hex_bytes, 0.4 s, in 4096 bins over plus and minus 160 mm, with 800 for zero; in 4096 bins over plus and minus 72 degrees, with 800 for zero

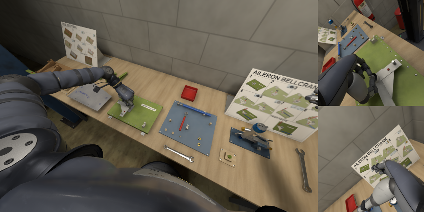R 486 255 212, -49 43 76, 87 29 40, 96, tips 15 -12 123, 21 106 124, 4 106 125, -13 107 122, -28 104 102. L -197 562 397, 0 100 0, -85 0 53, 2, tips 19 -34 107, 18 -57 108, 7 -44 63, -10 -42 57, -22 -41 51. Base. Head 17 56. Camera 614, 0 83 56, 100 0 0

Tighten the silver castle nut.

8008008008008008000008008008008008008008008008008008008008008008008038037FF8017FE862FFF7FC8388227F37CC827800800800800800800800800800800800800800800
